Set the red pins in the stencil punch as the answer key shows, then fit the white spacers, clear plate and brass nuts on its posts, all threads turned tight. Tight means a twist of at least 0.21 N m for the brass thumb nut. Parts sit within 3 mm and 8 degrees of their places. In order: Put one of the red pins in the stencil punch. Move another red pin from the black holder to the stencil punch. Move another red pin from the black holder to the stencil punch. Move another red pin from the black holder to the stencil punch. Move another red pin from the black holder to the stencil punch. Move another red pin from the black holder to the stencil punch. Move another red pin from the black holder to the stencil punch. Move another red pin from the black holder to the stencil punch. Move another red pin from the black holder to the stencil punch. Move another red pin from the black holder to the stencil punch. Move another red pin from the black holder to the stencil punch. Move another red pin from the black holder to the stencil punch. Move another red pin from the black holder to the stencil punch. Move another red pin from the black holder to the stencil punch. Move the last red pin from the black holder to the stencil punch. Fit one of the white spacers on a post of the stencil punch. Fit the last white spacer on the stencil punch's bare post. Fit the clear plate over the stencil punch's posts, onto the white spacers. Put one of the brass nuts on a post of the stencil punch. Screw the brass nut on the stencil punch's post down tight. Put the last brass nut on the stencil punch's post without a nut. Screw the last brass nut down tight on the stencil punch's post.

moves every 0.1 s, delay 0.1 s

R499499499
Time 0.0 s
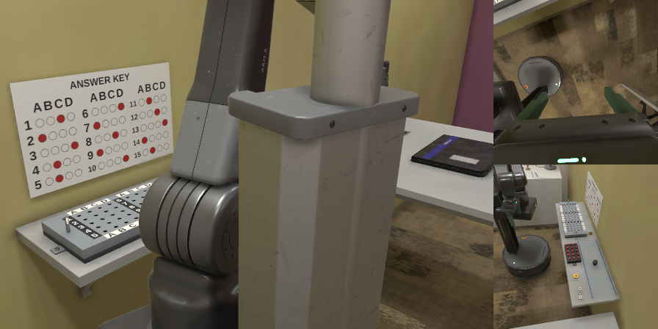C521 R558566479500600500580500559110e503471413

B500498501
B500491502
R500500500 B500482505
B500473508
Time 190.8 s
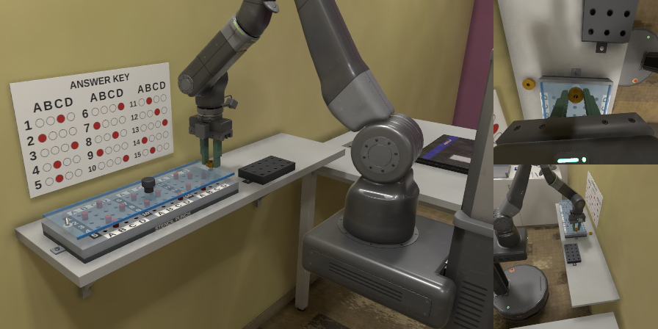C521 R474610529500600500580500441028e517481487

R501499499500554500500
R501499499500556500500
R501499499500556500500
R501499499500552500500
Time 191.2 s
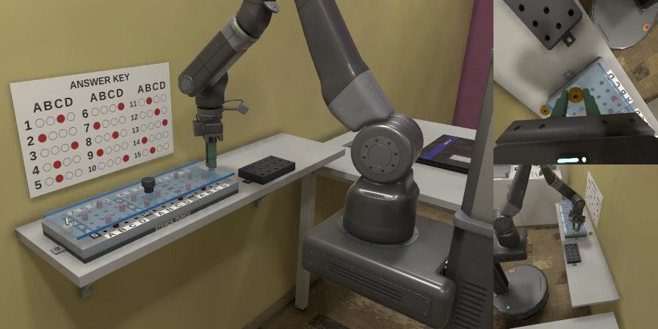C521 R474610529500600500515500401028e517481486

R501499499500533500500
hold
R501499499500502500500
hold
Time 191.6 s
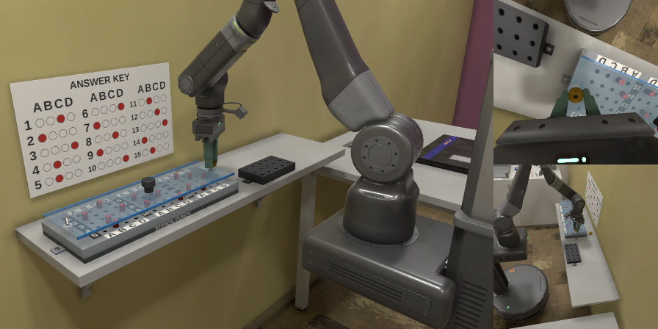C521 R474610529500600500475500403028e517481486

hold
R501499499500500500510
hold
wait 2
R501499500500496500500
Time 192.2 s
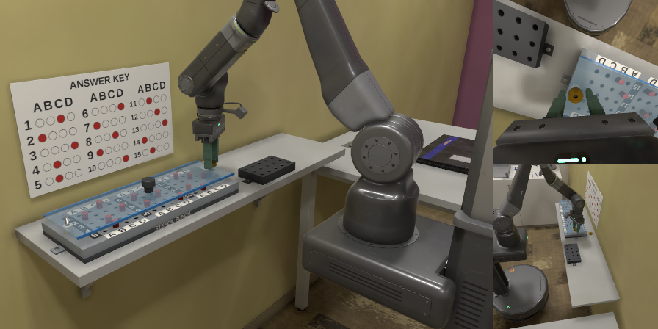C521 R474610529500600500475500403038e517481486

R500499500500477500500
R500499500500457500500
R501500500500446500500
R501500500500444500500
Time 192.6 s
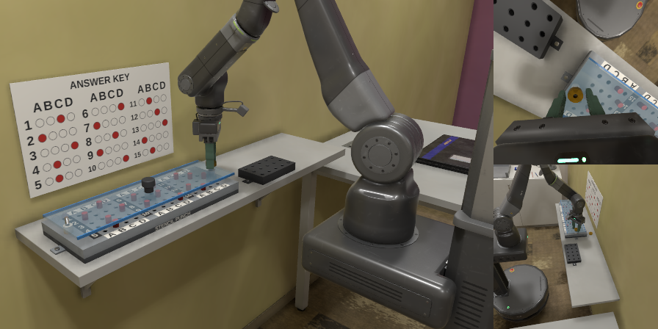C521 R474610529500600500507500400038e517481486

R501500499500444500500
R501499499500444500500
R501499500500444500500
R501499500500444500500
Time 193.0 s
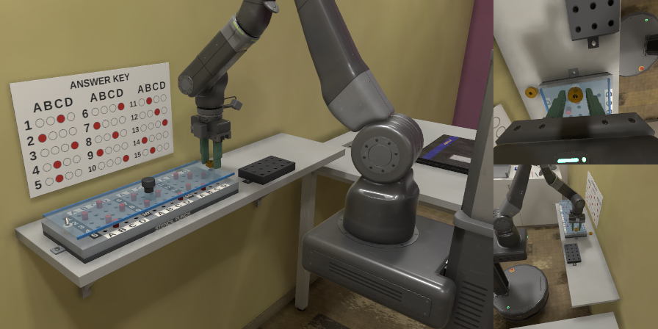C521 R474610529500600500578500438038e517481486

R501499500500444500500
R501499499500444500500
R501499499500445500500
R501500499500444500500
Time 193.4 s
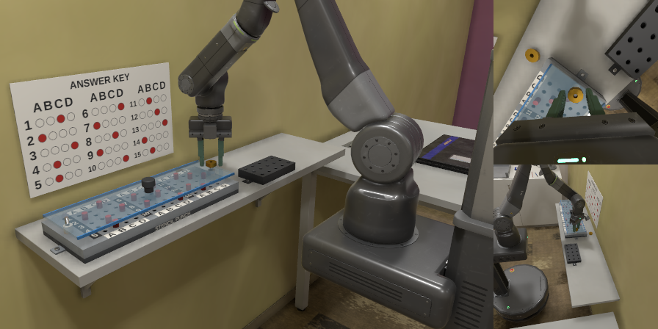C521 R474610529500600500599500515038e517481486

R501500500500444500500
R501499500500444500500
R501499500500444500500
R500499499500444500500
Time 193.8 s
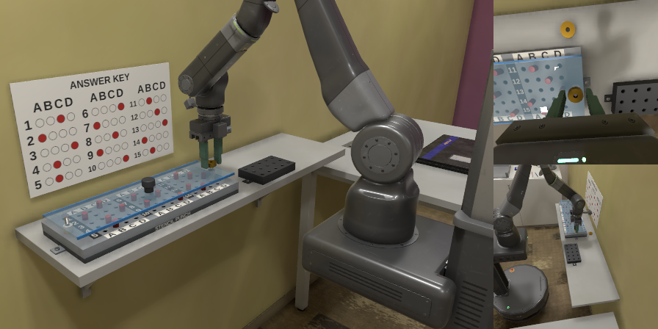C521 R474610529500600500557500582038e517481487

R500500499500444500500
R501499500501444500500
R502499500501444500500
R501499499500444500500
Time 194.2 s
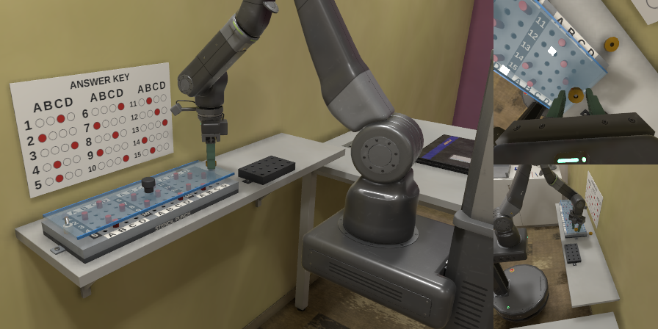C521 R474610529500600500478500598038e517481487

R500500499500444500500
R500500500500445500500
R501499500500445500500
R501499500500444500500
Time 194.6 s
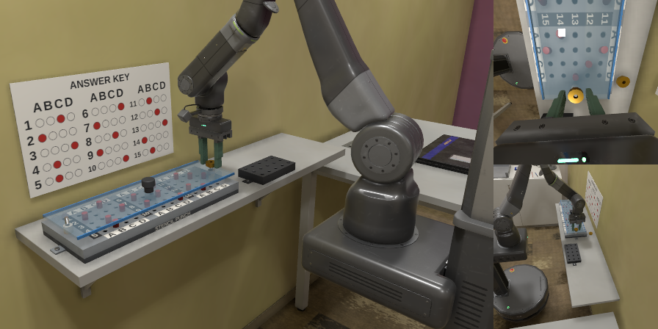C521 R474611529500600500414500550038e516481486

R501499499500444500500
R501499499500444500500
R501499499500444500500
R501500500500448500500
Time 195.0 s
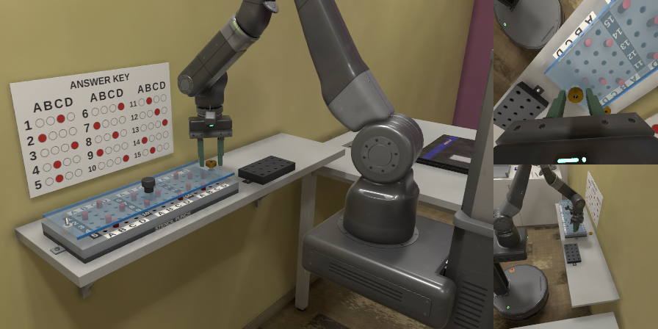C521 R474610529500600500404500471038e517481486

R501500500500467500500
R501499500500487501500
hold
R501499499500500500478
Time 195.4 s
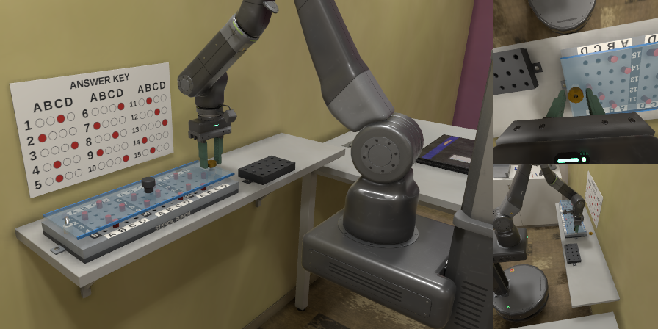C521 R474610529500600500430500428038e517481486

hold
hold
hold
hold
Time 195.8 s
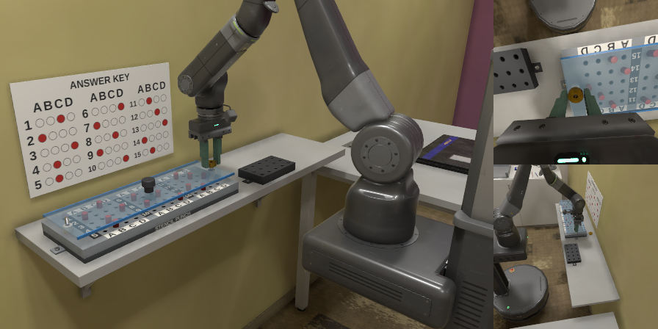C521 R474610529500600500430500428029e517481486

hold
R501499500500504500500
R501499500500523500500
R501499500500544500500
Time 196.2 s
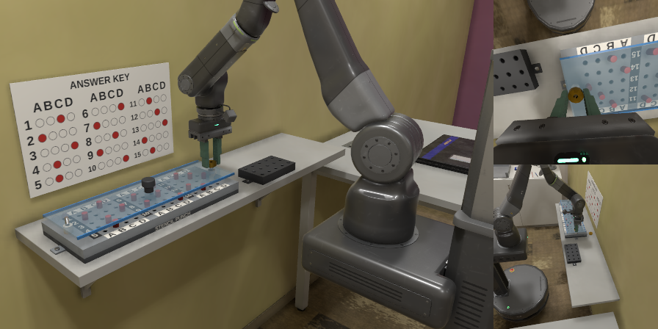C521 R474610529500600500426500432029e517481486

R501499500500554500500
R501499500500556500500
R501499500500556500500
R501499500500556500500
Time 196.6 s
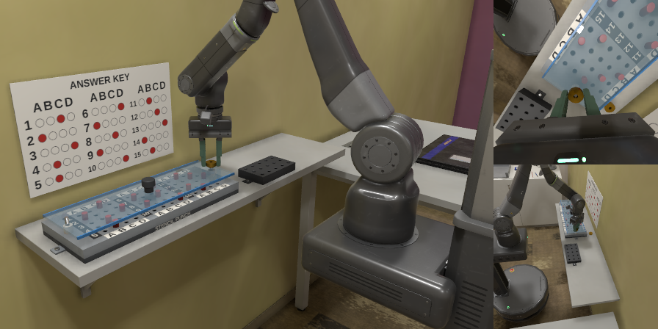C521 R474610529500600500400500504029e517481487

R501499500500556500500
R501499500500556500500
R501499500500556500500
R501499499500556500500
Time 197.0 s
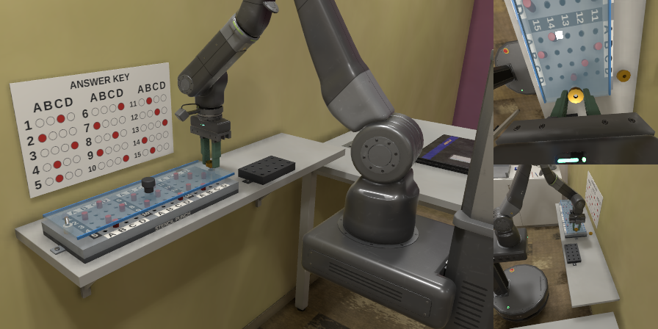C521 R474610529500600500435500576029e517481487

R501499499500556500500
R502499499500556500500
R502499499500556500500
R502499499500556500500
